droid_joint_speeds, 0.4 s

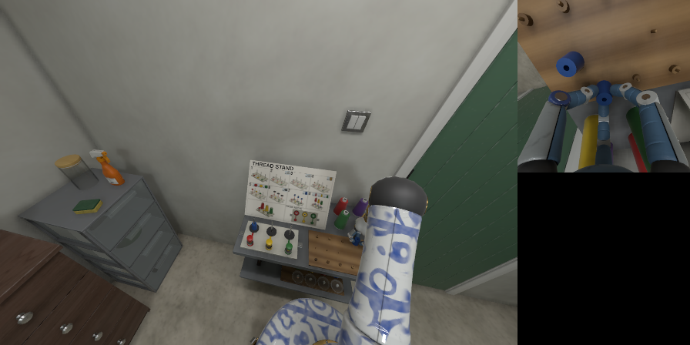R joints 2 48 -18 94 21 42 -81, 544 -134 39, -1 0 -100, 64 77 0, 21, tips 0 -17 147, 16 10 147, -17 10 147. Torso joints 550. Base. Camera 21 176 784, 73 23 -65, 30 -95 0

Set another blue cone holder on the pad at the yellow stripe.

[-0.02, -0.07, -0.02, 0.02, -0.02, 0.05, 0.03, 0.97, 0.000, 0.014, -0.005, -0.015, -0.010, -0.009, 0.016, -0.009, -0.007, 0.000, 0.000, 0.000, 0.000]
